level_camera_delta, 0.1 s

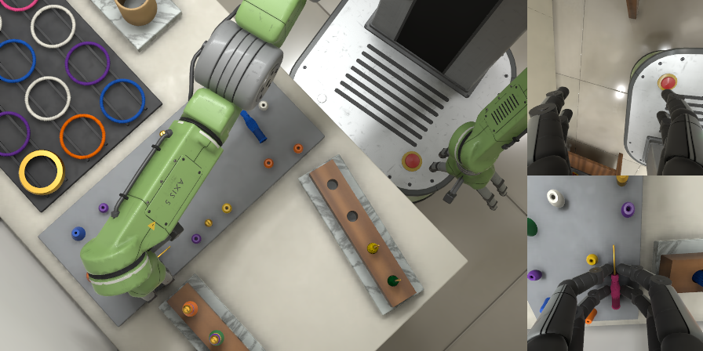R -196 1342 46, 1 100 0, 65 0 -76, 5, tips 18 -11 146, 18 10 146, -18 14 147, -18 -14 147. L 426 1753 245, 18 98 -10, -79 20 57, 126, tips 18 74 147, 18 -74 147, -18 -74 147, -18 74 147. Base. Camera 2146, 0 99 14, 100 0 0

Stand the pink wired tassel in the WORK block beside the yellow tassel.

R510485502495488503503t500499501i500502501m500498500r500502500 L500500500 B500500500
